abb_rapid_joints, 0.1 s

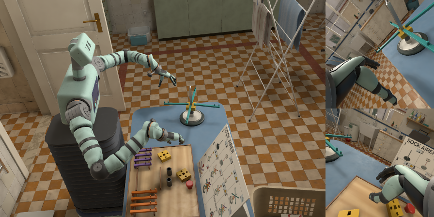R joints 31 63 -13 113 81 -79 72, 527 -280 141, 5 36 -93, 100 -8 2, 38, tips 12 14 104, 20 65 105, 5 65 105. L joints 50 66 -33 122 80 -101 88, 505 241 150, 0 0 -100, -100 0 0, 81, tips 13 10 103, 18 -89 104, 3 -90 105. Torso joints 223. Base. Camera 556 -1429 1256, -5 79 -61, 99 -2 -10
T_ROB_R: MoveAbsJ [31.4,63.2,-12.9,113.3,81.3,-79.5,72.2], vmax, fine, tool0;
T_ROB_R: g_MoveTo 37.7;
T_ROB_R: Set_thumb [12.3,14.3,104.0];
T_ROB_R: Set_index [20.1,64.6,105.2];
T_ROB_R: Set_middle [5.4,64.7,105.3];
T_ROB_L: MoveAbsJ [49.5,65.6,-33.0,121.9,80.5,-100.8,88.1], vmax, fine, tool0;
T_ROB_L: g_MoveTo 80.6;
T_ROB_L: Set_thumb [12.7,10.3,103.3];
T_ROB_L: Set_index [17.8,-89.0,104.3];
T_ROB_L: Set_middle [3.5,-89.5,105.2];
Set_torso [222.5];
Set_base [0.0,0.0,0.0];

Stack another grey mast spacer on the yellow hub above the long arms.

T_ROB_R: MoveAbsJ [19.4,64.7,-2.2,107.3,91.2,-70.8,53.2], vmax, fine, tool0;
T_ROB_R: g_MoveTo 37.9;
T_ROB_R: Set_thumb [12.4,14.2,104.0];
T_ROB_R: Set_index [20.2,64.2,105.1];
T_ROB_R: Set_middle [5.4,64.9,105.2];
T_ROB_L: MoveAbsJ [49.6,65.5,-33.1,121.8,80.4,-100.9,88.1], vmax, fine, tool0;
